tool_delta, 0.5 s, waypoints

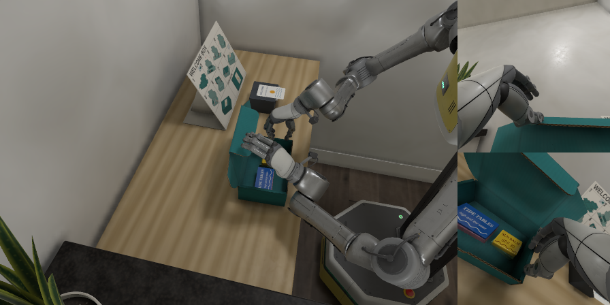R 187 935 899, 2 100 -1, -98 2 19, 35, tips 14 23 135, 25 74 135, 7 73 135, -11 74 131. L 68 777 727, -81 8 59, 31 90 30, 36, tips 14 -21 135, 25 -74 135, 7 -74 135, -11 -74 131. Base. Camera 1806, 0 75 66, 100 0 0

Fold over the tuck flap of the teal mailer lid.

R498498507499500500501t500500500i500500500m500501500r500500500 L489460477495497503508t499506500i500500500 B500500500
